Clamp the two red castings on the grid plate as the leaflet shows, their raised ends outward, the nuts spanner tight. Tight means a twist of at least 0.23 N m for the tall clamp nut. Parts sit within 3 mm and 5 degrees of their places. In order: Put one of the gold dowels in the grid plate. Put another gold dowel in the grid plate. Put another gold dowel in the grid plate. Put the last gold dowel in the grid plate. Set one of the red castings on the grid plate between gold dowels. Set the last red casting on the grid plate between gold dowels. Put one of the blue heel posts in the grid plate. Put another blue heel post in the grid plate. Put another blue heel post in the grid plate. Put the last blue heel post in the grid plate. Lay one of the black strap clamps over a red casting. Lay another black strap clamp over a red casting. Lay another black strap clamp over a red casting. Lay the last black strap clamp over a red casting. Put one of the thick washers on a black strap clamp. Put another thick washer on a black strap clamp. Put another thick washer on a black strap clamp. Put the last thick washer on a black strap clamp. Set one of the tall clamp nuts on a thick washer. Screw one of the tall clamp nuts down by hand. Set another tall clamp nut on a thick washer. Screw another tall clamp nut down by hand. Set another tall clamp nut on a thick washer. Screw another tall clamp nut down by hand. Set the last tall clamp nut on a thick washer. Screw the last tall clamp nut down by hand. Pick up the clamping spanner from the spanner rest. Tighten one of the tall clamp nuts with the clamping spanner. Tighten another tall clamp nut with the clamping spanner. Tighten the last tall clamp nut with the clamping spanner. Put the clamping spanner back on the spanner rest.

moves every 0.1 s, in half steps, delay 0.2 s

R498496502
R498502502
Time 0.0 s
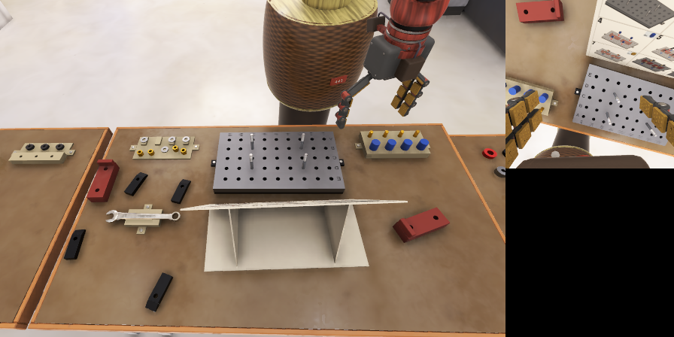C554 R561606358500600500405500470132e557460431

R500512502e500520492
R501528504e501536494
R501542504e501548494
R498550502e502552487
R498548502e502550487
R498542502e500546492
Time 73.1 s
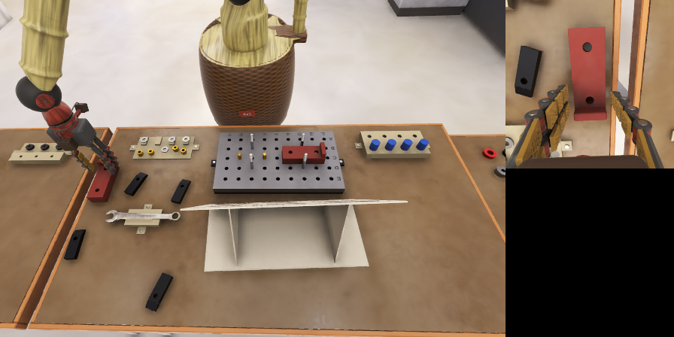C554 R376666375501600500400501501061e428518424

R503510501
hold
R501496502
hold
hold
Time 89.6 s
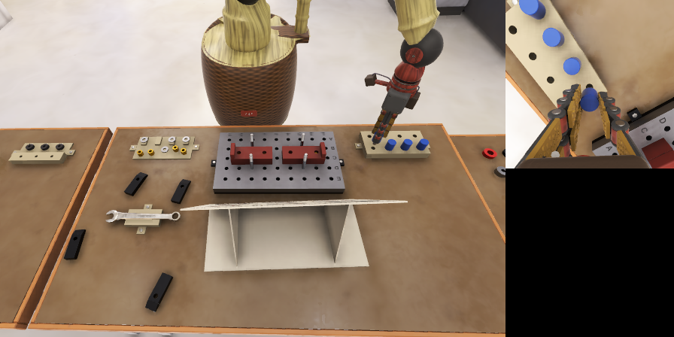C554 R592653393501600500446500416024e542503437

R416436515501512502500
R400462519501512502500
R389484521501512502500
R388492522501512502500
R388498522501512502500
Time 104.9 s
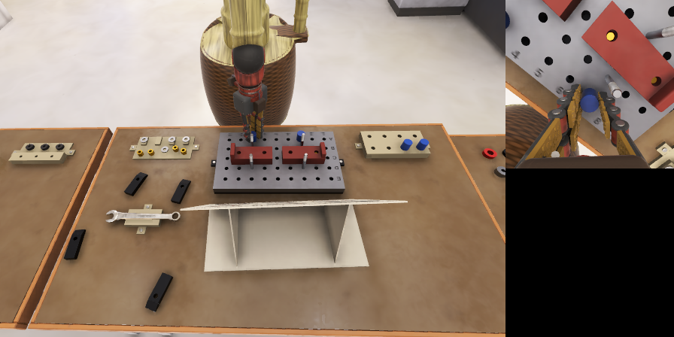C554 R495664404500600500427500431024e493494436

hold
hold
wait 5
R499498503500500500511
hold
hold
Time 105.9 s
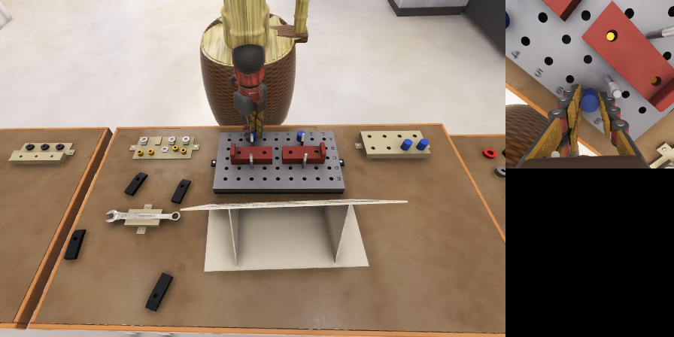C554 R495664404500600500427500431024e493494436

hold
R498496504
hold
hold
R498482501
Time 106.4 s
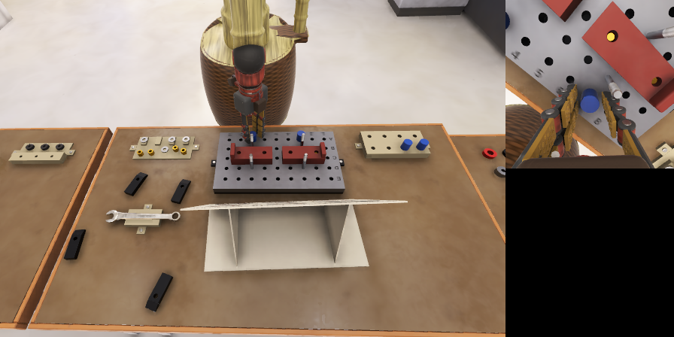C554 R495664403500600500427500431035e493494436

R498460501
R503428501
R510408501
R543416498500498500500
R578442494502494499500
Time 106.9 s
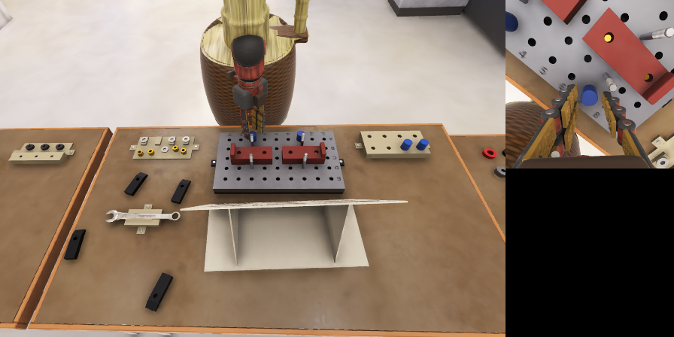C554 R495656403500600500427500431035e493489443

R602470489502492499500
R612486485502492499500
R614494489501494497500
R614496489501494497500
R612498493501492497500
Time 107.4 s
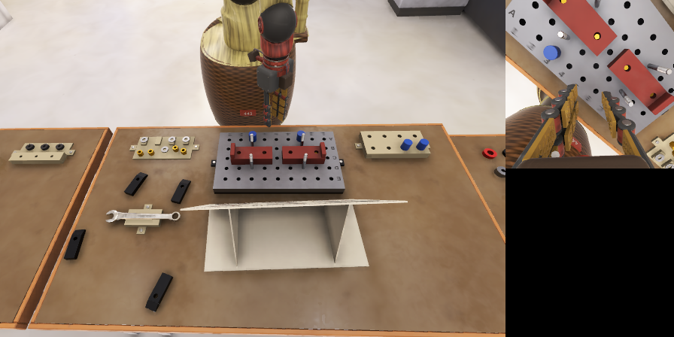C554 R514643401499600500430499428035e499483453

R613498492500492496500
R613498492500494496500
R614496489501494497500
R616496488501492497500
R614498489501492497500
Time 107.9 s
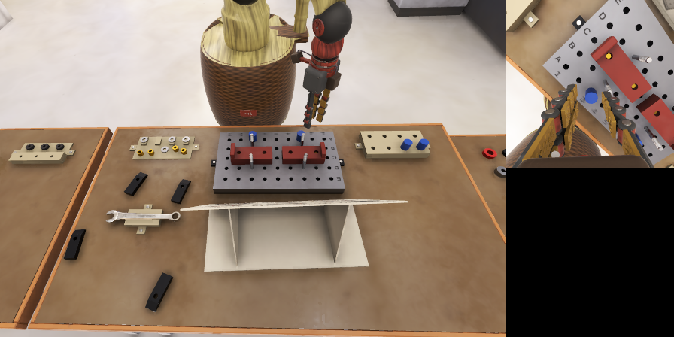C554 R540643399499600500434499425035e512486449

R613498492500494496500
R612498490500494496500
R614496489501492497500
R614498489501492497500
R615498491501494497500
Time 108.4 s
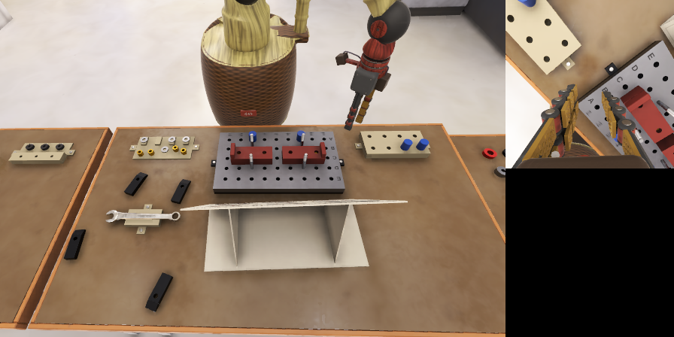C554 R573643396499600500439499421035e527491444

R612498493501494497500
R610500489501494497500
R605506489499492498500
R588516492
R570524496498496497500
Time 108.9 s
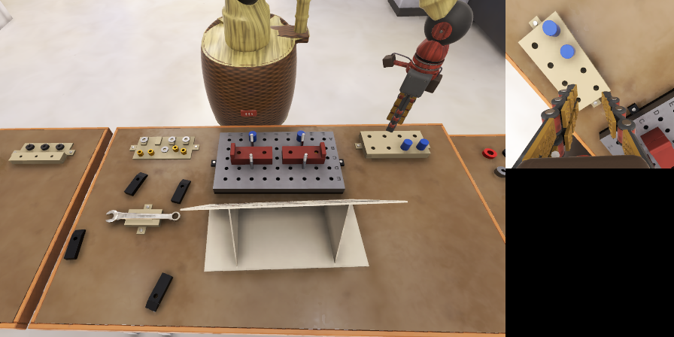C554 R602643393499600501444500417035e543499440

R542530496500496496500
R518528499
R503518501
R499506503
hold
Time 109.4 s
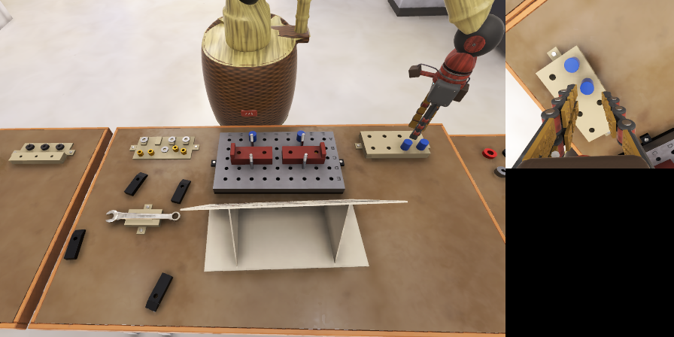C554 R618650391500600501447500415035e554509437

hold
hold
hold
R497496502
hold
R498494504
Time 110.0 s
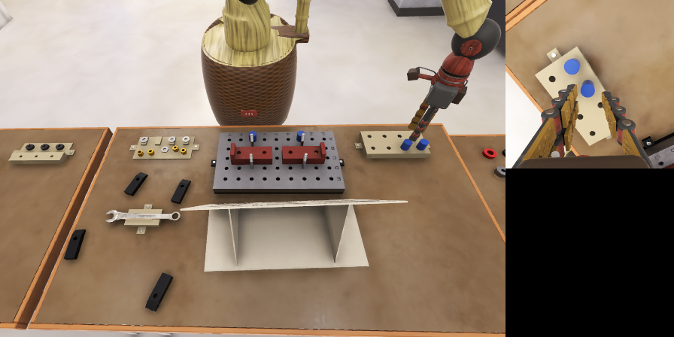C554 R618651391501600500447501415035e554509437

hold
hold
hold
R498510504
R499524505
R499540505
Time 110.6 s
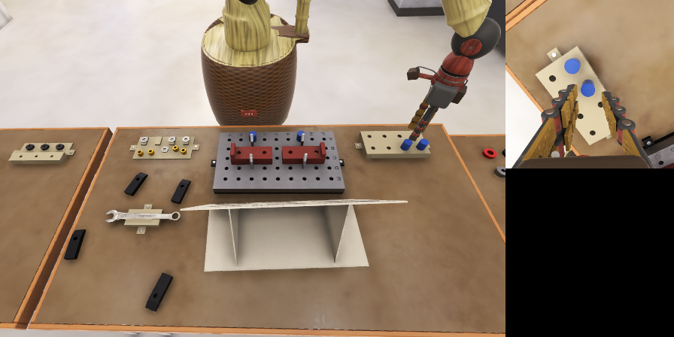C554 R618651391501600500447501415035e554509437

R502544503
R499544505
R498534504
R498524504
R497516502
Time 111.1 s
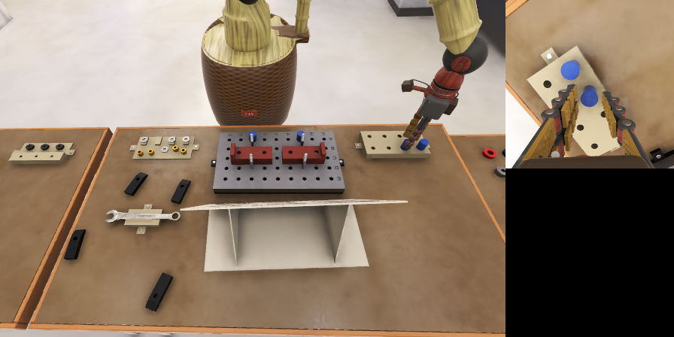C554 R618662392500600501447501415035e557515435

R498506501
hold
R499496503
hold
hold
hold
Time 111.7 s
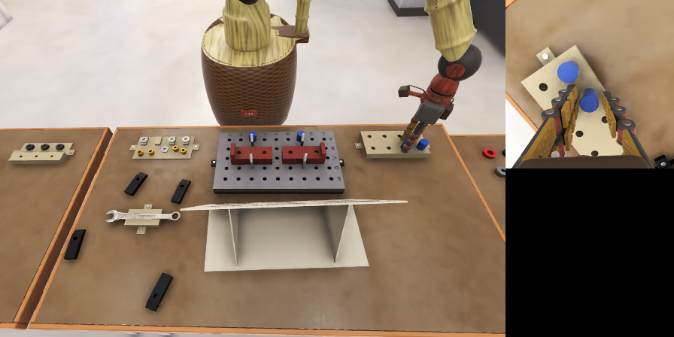C554 R618665392501600500447501415035e559517434

R498496501500500500484
hold
hold
hold
hold
hold
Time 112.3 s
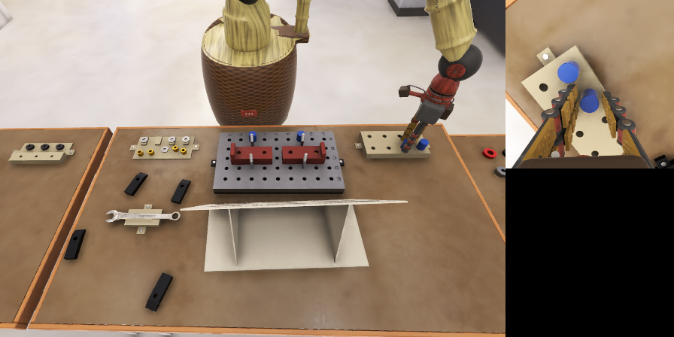C554 R618665392500600501447501415035e559518434

hold
hold
R497496502500500500494
hold
hold
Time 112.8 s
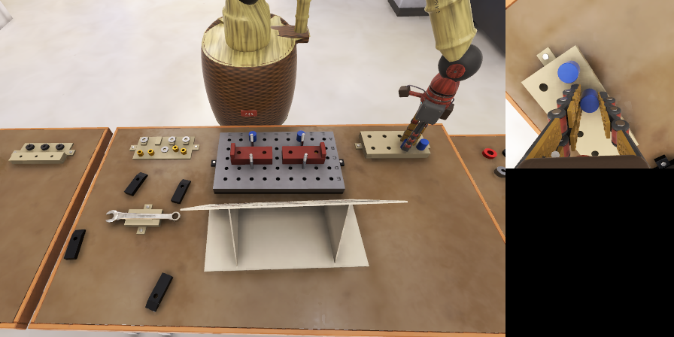C554 R618666392500600501447501415024e559518434

hold
R499496503
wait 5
R497470502
R497442502500502500500
R493408500500508500500
R481392499500514500500
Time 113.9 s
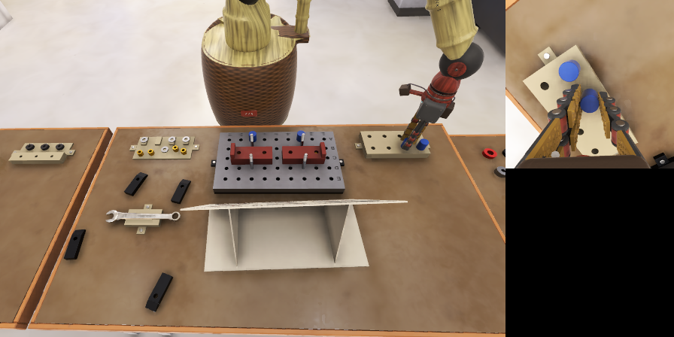C554 R618663392500600501447501415024e558517434

R457394490500520500500
R432410479500524500500
R407442469501526502500
R395468464501526502500
R386488465501526502500
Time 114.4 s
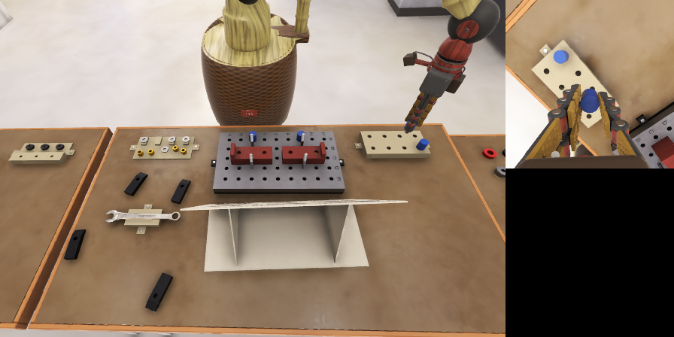C554 R608639389502600500435501424024e546501439

R385494463499526503500
R384496464499526503500
R384496464499528503500
R384496464499528503500
R384496464499526503500
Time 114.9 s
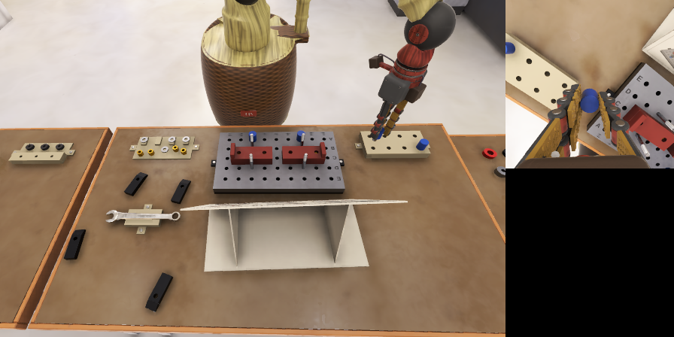C554 R583637380501600501421501439024e531495437

R384498464499526503500
R385498463498526501500
R386502465498526501500
R389508465499526503500
R404532471499524503500
